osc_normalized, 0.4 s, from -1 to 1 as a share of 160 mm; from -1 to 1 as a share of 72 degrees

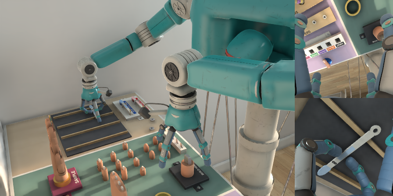R 191 -650 8, 0 0 -100, 93 -38 0, 13, tips 0 -13 111, 92 0 112, 0 13 111, -96 0 109. L 350 -46 211, 0 0 -100, 0 -100 0, 126, tips 0 73 123, 73 0 123, 0 -73 123, -73 0 123. Base. Camera 817 310 666, -62 -62 -47, -69 72 -4

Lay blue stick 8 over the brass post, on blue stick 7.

[0.000, 0.000, 0.000, 0.000, 0.000, 0.000, 0.96, 0.000, 0.032, 0.000, 0.000, 0.000, 0.000, 0.000, -0.032, 0.000, 0.000, 0.000, 0.000, 0.000, 0.000, 0.000, 0.000, 0.000, 0.000, -1.00, 0.000, 0.000, 0.000, 0.000, 0.000, 0.000, 0.000, 0.000, 0.000, 0.000, 0.000, 0.000, 0.000, 0.000, 0.000]
